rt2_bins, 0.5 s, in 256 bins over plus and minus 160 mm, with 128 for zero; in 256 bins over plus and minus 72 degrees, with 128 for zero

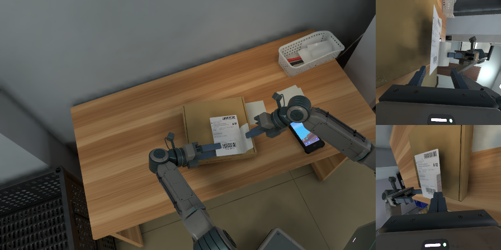R 531 -276 871, 46 51 -73, -48 -55 -69, 0. L 592 -151 864, -50 -82 -29, -19 -22 96, 63. Camera 312 163 1904, 36 -28 -89, -74 -67 -9

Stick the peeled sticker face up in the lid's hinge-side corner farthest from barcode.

0 128 128 128 128 128 128 254 125 124 126 128 128 128 202
